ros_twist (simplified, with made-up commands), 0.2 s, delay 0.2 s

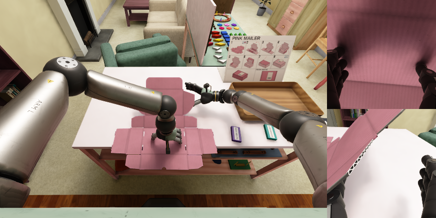R 701 -135 882, 26 93 -25, 96 -22 17, 126, tips 0 -72 146, 23 74 147, 0 74 147, -23 74 147. L 462 -17 822, 22 -4 -98, 1 100 -4, 119, tips 0 70 145, 23 -68 147, 0 -67 147, -23 -67 147. Base. Head 0 52. Camera 128 -1 1486, 62 0 -79, 0 -100 0

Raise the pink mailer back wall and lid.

right_twist: {linear: {x: -0.115, y: 0.041, z: -0.056}, angular: {x: 0.08, y: 0.13, z: 0.38}}
right_gripper: {position: 0.126}
right_thumb: {thumb_x: 0.000, thumb_y: -0.008, thumb_z: -0.002}
right_index: {index_x: 0.000, index_y: 0.000, index_z: 0.000}
right_middle: {middle_x: 0.000, middle_y: 0.000, middle_z: 0.000}
right_ring: {ring_x: 0.000, ring_y: 0.000, ring_z: 0.000}
left_twist: {linear: {x: 0.000, y: 0.000, z: 0.000}, angular: {x: 0.00, y: 0.00, z: 0.00}}
left_gripper: {position: 0.105}
left_thumb: {thumb_x: 0.000, thumb_y: -0.007, thumb_z: -0.002}
left_index: {index_x: 0.000, index_y: 0.000, index_z: 0.000}
left_middle: {middle_x: 0.000, middle_y: 0.000, middle_z: 0.000}
left_ring: {ring_x: 0.000, ring_y: 0.000, ring_z: 0.000}
cmd_vel: {linear: {x: 0.000, y: 0.000}, angular: {z: 0.00}}
head: {pan: 0.00, tilt: 0.00}
